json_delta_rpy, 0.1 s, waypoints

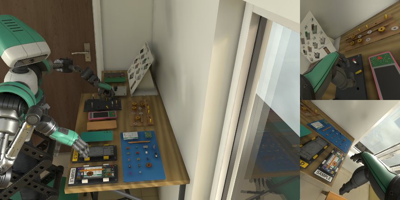R 322 -435 1029, 0 0 -100, 100 0 0, 96, tips 15 -12 123, 21 106 124, 4 106 125, -13 107 122, -28 104 102. L 459 200 911, 0 0 -100, -93 -36 0, 10, tips 18 -29 107, 18 -65 108, 7 -43 74, -10 -40 66, -21 -39 60. Base. Camera 495 -1339 1761, 13 87 -48, 99 -14 3

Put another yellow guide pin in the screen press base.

{"right": {"position": {"x": 0.4, "y": -0.2, "z": -0.4}, "rotation": {"roll": 0.1, "pitch": 0.2, "yaw": 0.0}}, "left": {"position": {"x": 0.0, "y": -0.8, "z": -6.4}, "rotation": {"roll": -0.1, "pitch": 0.0, "yaw": 0.6}, "grip": 0.14, "thumb": {"thumb_x": -0.9, "thumb_y": 3.8, "thumb_z": -0.6}, "index": {"index_x": 0.0, "index_y": 2.8, "index_z": -0.5}, "little": {"little_x": -0.6, "little_y": -0.3, "little_z": -1.3}}, "base": {"forward": -0.3, "left": -0.2, "turn_left": 0.0}}
